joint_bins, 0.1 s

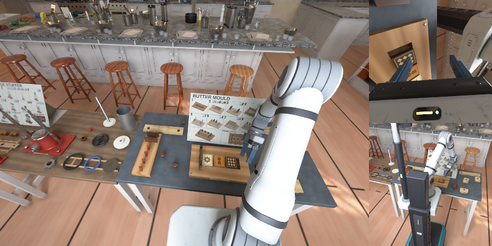R joints 20 40 108 3 74 73, 407 -111 923, -61 28 -74, -78 -1 63, 82. Torso joints 531. Base. Camera 4 157 1563, 69 6 -72, 8 -100 0

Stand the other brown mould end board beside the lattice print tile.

145 129 127 141 125 103 190 128 128 128 128
